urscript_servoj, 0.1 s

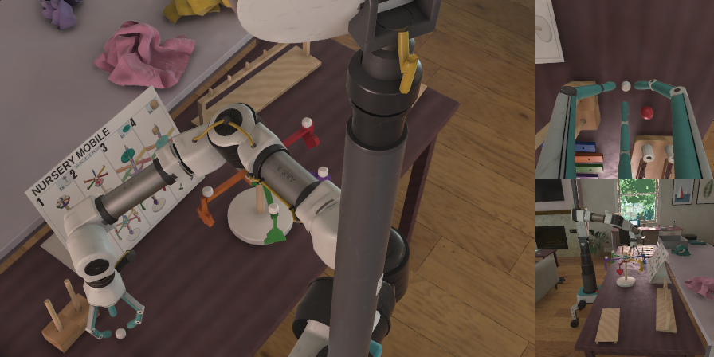R joints 84 29 -111 82 -93 66 90, 537 -81 52, 0 0 -100, -82 57 0, 41, tips 0 -27 200, 24 14 199, -23 13 200. Torso joints 396. Base. Camera -153 409 1574, 32 -52 -79, -86 -51 -1
servoj([1.4713, 0.5013, -1.9289, 1.4245, -1.6250, 1.1492, 1.5655])
rq_move(195)
set_thumb([0.000, -0.027, 0.200])
set_index([0.024, 0.014, 0.199])
set_middle([-0.023, 0.013, 0.200])
set_torso([0.396])
set_base([0.000, 0.000, 0.0000])

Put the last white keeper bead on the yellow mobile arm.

servoj([1.4633, 0.4985, -1.9310, 1.4202, -1.6303, 1.1421, 1.5664])
rq_move(194)
set_index([0.024, 0.013, 0.200])
set_middle([-0.024, 0.014, 0.200])
